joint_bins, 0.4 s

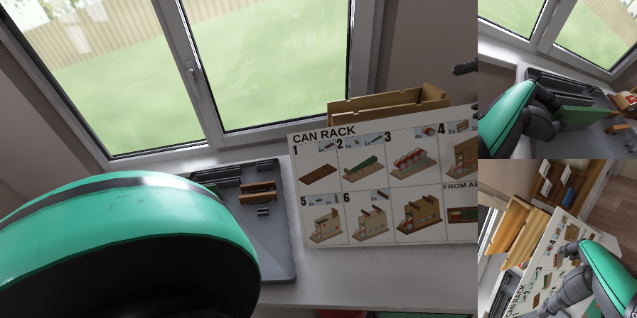R joints 119 -12 -85 30 116 -75 84, 619 216 341, -39 79 -47, 65 -12 -75, 96, tips 15 -12 123, 21 106 124, 4 106 125, -13 107 122, -28 104 102. L joints -15 36 94 44 102 -89 -21, 126 721 56, 78 -50 -37, -53 -85 1, 4, tips 15 -35 123, 24 -53 126, 7 -54 124, -10 -40 63, -21 -39 57. Torso joints 130. Base. Head 63 27. Camera 167 82 521, 26 80 -54, 86 -45 -25

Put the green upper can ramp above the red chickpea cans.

128 128 128 128 128 128 128 255 128 128 128 128 128 128 128 128 128 128 128 128 128 128 128 120 123 126 152 137 131 142 0 128 128 128 128 128 128 128 128 128 128 128 126 128 128 126 128 128 128 128 128 128
